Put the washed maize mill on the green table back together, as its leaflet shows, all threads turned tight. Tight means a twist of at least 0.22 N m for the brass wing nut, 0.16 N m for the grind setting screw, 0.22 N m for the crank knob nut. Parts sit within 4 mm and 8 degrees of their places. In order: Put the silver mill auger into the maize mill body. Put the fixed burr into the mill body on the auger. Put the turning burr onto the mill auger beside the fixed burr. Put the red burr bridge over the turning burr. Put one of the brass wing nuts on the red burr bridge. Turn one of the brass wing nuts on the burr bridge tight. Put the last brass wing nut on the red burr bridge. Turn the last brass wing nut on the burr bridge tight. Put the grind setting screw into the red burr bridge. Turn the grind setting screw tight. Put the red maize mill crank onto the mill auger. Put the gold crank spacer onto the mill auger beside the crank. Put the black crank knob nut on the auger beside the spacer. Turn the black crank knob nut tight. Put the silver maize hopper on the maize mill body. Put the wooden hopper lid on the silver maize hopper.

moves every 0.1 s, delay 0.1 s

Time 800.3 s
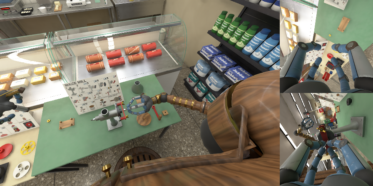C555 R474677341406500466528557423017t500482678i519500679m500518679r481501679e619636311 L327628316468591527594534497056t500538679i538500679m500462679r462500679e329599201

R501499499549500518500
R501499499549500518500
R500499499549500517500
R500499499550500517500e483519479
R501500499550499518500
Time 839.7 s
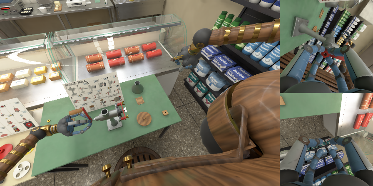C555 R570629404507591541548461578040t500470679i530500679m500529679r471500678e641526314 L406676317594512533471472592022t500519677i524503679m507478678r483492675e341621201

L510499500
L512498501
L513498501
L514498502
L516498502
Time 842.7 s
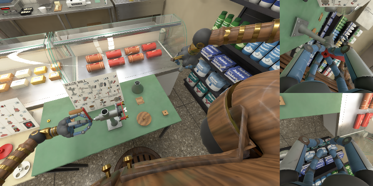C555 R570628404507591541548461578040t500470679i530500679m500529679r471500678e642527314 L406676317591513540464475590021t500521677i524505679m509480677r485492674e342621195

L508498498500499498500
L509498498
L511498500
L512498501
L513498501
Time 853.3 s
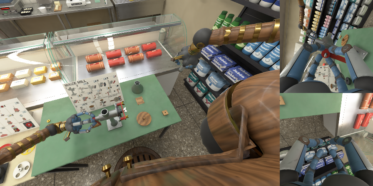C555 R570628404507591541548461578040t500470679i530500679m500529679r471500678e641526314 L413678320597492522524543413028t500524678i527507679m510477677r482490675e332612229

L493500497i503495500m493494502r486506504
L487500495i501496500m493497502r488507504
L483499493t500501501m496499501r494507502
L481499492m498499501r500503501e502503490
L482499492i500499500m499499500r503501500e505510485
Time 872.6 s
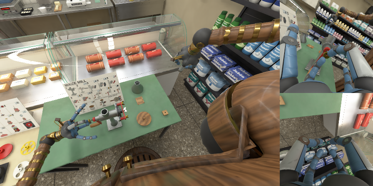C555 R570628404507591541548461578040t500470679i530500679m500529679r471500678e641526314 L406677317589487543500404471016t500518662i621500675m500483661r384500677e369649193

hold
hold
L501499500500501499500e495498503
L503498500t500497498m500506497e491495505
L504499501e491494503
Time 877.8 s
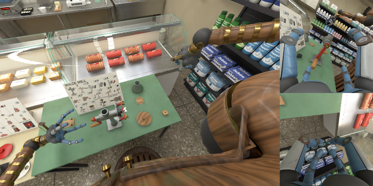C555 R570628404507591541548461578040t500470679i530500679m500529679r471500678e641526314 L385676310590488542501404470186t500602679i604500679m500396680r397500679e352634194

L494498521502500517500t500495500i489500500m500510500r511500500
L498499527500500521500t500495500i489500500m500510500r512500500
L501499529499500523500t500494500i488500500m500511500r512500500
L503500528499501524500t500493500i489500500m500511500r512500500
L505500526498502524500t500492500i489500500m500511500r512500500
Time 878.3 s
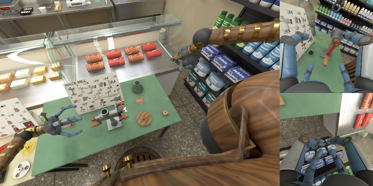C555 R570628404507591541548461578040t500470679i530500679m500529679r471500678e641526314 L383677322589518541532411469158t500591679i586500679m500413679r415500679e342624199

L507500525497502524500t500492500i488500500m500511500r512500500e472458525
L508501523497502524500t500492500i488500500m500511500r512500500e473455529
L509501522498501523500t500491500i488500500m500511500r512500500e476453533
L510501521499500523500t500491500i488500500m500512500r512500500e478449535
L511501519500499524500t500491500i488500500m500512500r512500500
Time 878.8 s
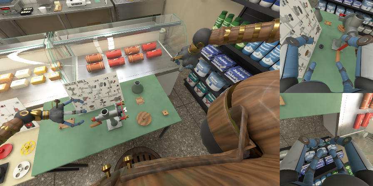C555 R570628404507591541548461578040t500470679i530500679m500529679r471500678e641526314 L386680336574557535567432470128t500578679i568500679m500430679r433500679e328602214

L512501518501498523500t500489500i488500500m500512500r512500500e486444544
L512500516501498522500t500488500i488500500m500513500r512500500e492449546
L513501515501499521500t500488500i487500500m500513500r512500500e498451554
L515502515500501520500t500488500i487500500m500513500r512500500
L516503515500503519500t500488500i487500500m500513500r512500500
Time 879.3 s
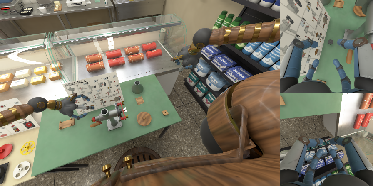C555 R570628404507591541548461578040t500470679i530500679m500529679r471500678e641526314 L392682347544582536589465471091t500560679i549500679m500449679r451500679e322573239

L519505515499504520500t500488500i488500500m500513500r511500500
L522507515498506522500t500488500i494500500m500506500r506500500
L525510513495509521500t500488500i496500500m500506500r504500500
L527515508491511518500t500497500i497500499m500503499r503500499
L526523503486513514500t500497498i493500497m500509497r507500497
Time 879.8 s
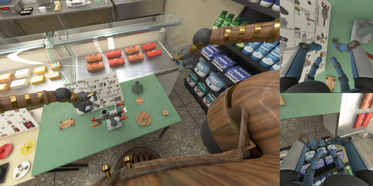C555 R570628404507591541548461578040t500470679i530500679m500529679r471500678e641526314 L402686355514594530592499461057t500541679i535500679m500464680r465500679e330565271

L523530498482513510500t500496500i499500500m500501500r501500500
L516532496484511506500t500497500i498500500m500502500r501500500
L509533494489509504500t500496499i495500498m500505498r504500498
L504526495494505502500t500498500i502500500m500498500r498500500
L501517497497502501500r497500501
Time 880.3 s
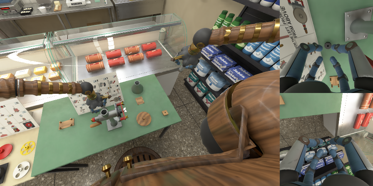C555 R570629403507591541548461579040t500470679i530500679m500529679r471500678e640526313 L412703354501600503581501441046t500536678i530500678m500470678r469500678e348568298

L500508498t500499501i505500502
hold
hold
hold
hold
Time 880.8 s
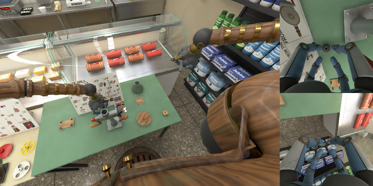C555 R570628403507591541548461578040t500470679i530500679m500529679r471500678e641526313 L412708354500600500580500440047t500534679i534500679m500467678r467500678e350572301

hold
hold
L499499499
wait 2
L499505497500501500500
L500511496
L500514497
L500514498
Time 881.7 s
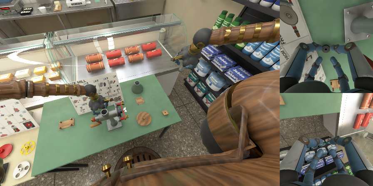C555 R570628403507591541548461578040t500470679i530500679m500529679r471500678e641526313 L412710353500600500579500439047t500534679i534500679m500467678r467500678e350573301

L500513499
L500512499
L500510498
L499507498t500497500i497500500m500502500r502500500
L499504500t500495500i495500500m500504500r504500500
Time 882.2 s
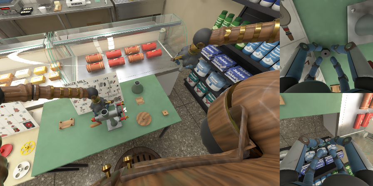C555 R570628403507591541548461578040t500470679i530500679m500529679r471500678e641526313 L412717353500600499579500439047t500534679i534500679m500467678r467500678e352579302

L499503500t500495500i495500500
L499501500t500495500i494500500m500504500r504500500
L499500500t500495500i494500500m500504500r504500500
L500499500t500495500i494500500m500504500r504500500
Lt500495500i494500499m500504500r504500500
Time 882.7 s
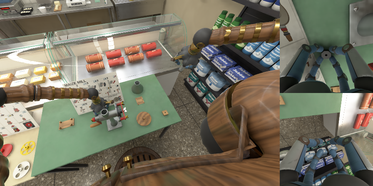C555 R570628403507591541548461578040t500470679i530500679m500529679r471500678e641526313 L412719353500600500579500439035t500526679i527500679m500471679r472500679e352580302

Lt500497499i495500498m500503499r503500499
Lt500492495i488500493m500512494r512500494
L499500499t500487492i480500488m500520489r519500489
Lt500485492i478500488m500522488r522500488
Lt500486493i479500489
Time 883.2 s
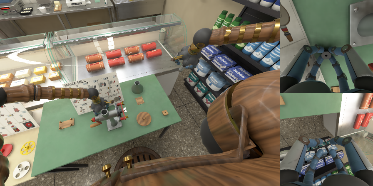C555 R570628403507591541548461578040t500470679i530500679m500529679r471500678e641526313 L412719354500600500579500439030t500523678i523500678m500474678r474500678e353580302

Li480501489r521499489
R499499498t500497500i503500500m500503500r496500500 L500498499t500484491i477501486m500524486r524499486
R495498496500500502500t500491500i509500500m500509500r491500500 L500494499501499500500t500483490i474501485m500527485r527499485
R489498494499500504500t500486500i514500500m500514500r486500500 L499488499501496499500i474501484m501527484r527498484
R479502489498500508500t500484500i517500500m500517500r483500500 L497478499502488498500t500482490
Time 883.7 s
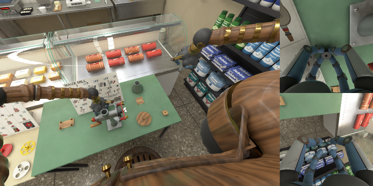C555 R569628403506591541548461579046t500467679i533500679m500533679r467500678e641526313 L412718354500600500580500440029t500523678i523500678m500474678r474501678e352579302

R468509485498500511500t500485500i517500500m500517500r483500500e503519507 L495470499503478498500
R459516482498499514500i511500500e504527509 L492466499505469496500
R454520480497497516500e508538507 L489467500507463493500
R453522478497496518500e509545503 L486471500507459491500e471504458
R455522477497496520500e508548499 L485476499507458489500
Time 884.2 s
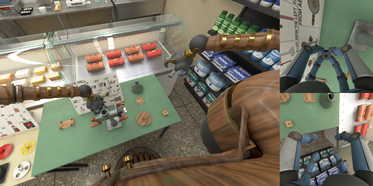C555 R550635395485592537554476581087t500447679i553500679m500553679r447500678e644539315 L409703354504599509598497482029t500522678i523500678m500474678r474500678e342573291

R459521478496495521500e509550494 L484480497506458487500
R463521479494494521500e506550494 L484483497504459485500
R465521480492493521500e505547494 L485486496502459483500
R467521481491492521500 L486488495500460481500
R470519482490492520500 L486490494497461480500
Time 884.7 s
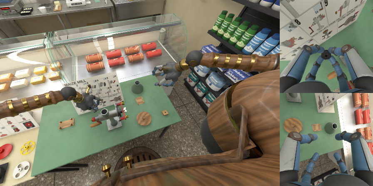C555 R527647384449583524549505587088t500447679i553500679m500554679r446500678e648564312 L401691354515595525577472557029t500522678i523500678m500474678r474500678e329582263

R472519482489492519500 L487491493495462478500
R472519481489491519500 L488492493493463476500
R472518481489490518500 L488493492491464475500
R472518480489492518500 L489493490488466474500
R472520478490493519500 L490494490486468473500
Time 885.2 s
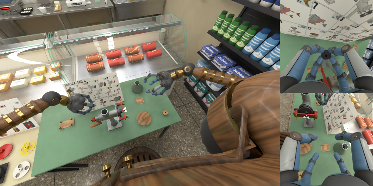C555 R510657373421561498527538589088t500447679i553500679m500554679r446500678e645596308 L395686351534588533504464593029t500522678i523500678m500474678r474500678e326597238

R471521476491494518500e474561486 L492495489483469473500
R471520475490494517500e471554488 L492495488481471473500i474501485m499527484r527497484
R471520473490494516500e469550489 L494496487480473472500
R470521471490494515500e468547488 L495497487478475472500
R470521469490494514500e467542489 L496496487475478472500
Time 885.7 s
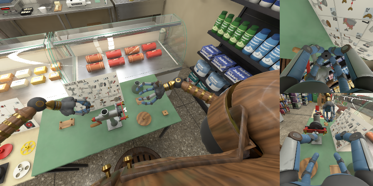C555 R493667360407528479500559581088t500447679i553500679m500554679r446500678e630629300 L391683345558575532441511580029t500522678i523500678m500474678r474500678e330608222

R470520468490495513500e468536490 L497496486473479472500
R473516471492496510500 L498497484473479473500
R476511475493496507500 L500498483473479474500
R483507483495497504500 L502498482472479474500e508512485
R487503489497498502500 L503497481470480474500e508511485
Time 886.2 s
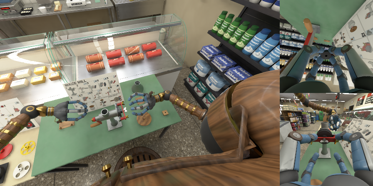C555 R478676343405502468478570569088t500447679i553500679m500554679r446500678e615648294 L391681337579553530439574529029t500522678i523500678m500474678r474500678e334615215

R486501492 L504497480469482474500
R482500492500500500500 L505497481468484474500
R480499492 L507498480467487474500
R480499492 L508498479466488474500
R482500493 L509498480465490475500e500498493
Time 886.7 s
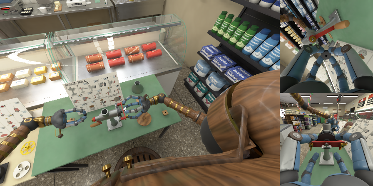C555 R468677339406500466476571566088t500447679i553500679m500554679r446500678e609652295 L393679327589530534485591461029t500522678i523500678m500474678r474500678e337617207

R485500493 L511497480465492475500e499497495
R488499495 L513497481464493476500e497494497
R491498496t500503500i497500500m500498500r502500500 L514497483464495477500e496492500
R494499497t500505500i495500500m500495500r504500500 L514498488468497481500e495492505
R497500498i495500500 L512499493474498485500
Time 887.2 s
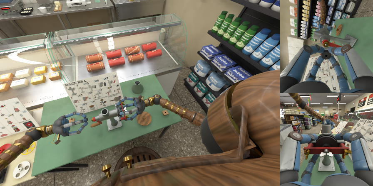C555 R459676336406500466476571566087t500447679i553500679m500554679r446500678e606654297 L399677317593510536529540413029t500522678i523500678m500474678r474500678e336614204

R499500498t500505500i495500500m500496500r504500500 L509499496482499489500
Rt500505500i499500500m500496500r504500500 L506499498489499494500
R500499499t500499500m500501500 L504499499495500498500
Rt500499500r500500501
Rt500506498i491500498m500491498r507500498
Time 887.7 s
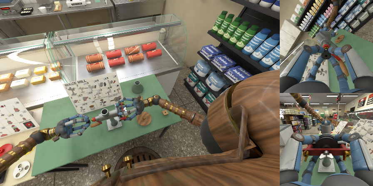C555 R458676335406500466476571566077t500452679i549500679m500550679r451500678e605654297 L403676315593505536536505407029t500522678i523500678m500474678r474500678e333611206

Rm500491498
hold
L501499499500500500500
Lt499483490i475501485m499528483r528496483
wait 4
L502500500
hold
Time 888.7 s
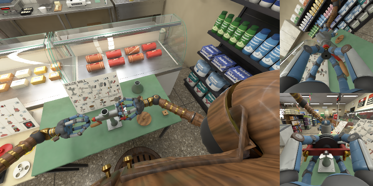C555 R458676335406500466476571566075t500454678i547500679m500549679r452500678e605654297 L403676315593505536535505407029t500522678i523500678m500474678r474500678e333611206

hold
L501499499
hold
L501499499500500499500
L501499499501501498500
L502500500501502498500
L504499500
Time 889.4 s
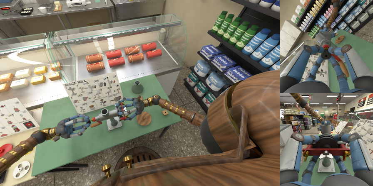C555 R458676336406500466476571566075t500454678i547500679m500549679r452500678e605654297 L403676315594503535535505406029t500522678i523500678m500474678r474500678e334612207

L506499501
L506499501
L506499501
L505499500t499483490i476501486
L504499500504500501500
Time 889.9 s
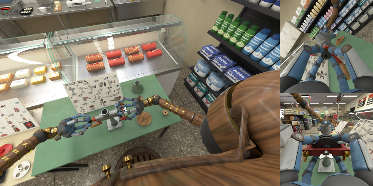C555 R458676335406500466476571566075t500454678i547500679m500549679r452500678e605654297 L406676316594502534534505406029t500522678i523500678m500474678r474500678e334613208

L503499500511500504500
L503500499524500508500
L503500499539500514500e521529482
L503500500549500518500
Ri493501498 L503500500552500518500
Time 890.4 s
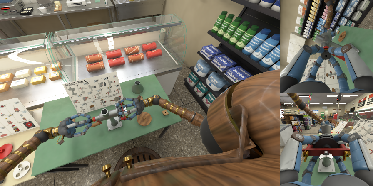C555 R458677335406500466476571566075t500454678i547500679m500548678r452500678e605654296 L406677316594502535531542415029t500522678i523499678m500474678r474500678e339620203

L503500500552500518500e530535486
L503500500551500519500
L503500501551500519500t499483490e532533493
L502500501552500518500t499483490
L502500501552500518500t499483491i476502487
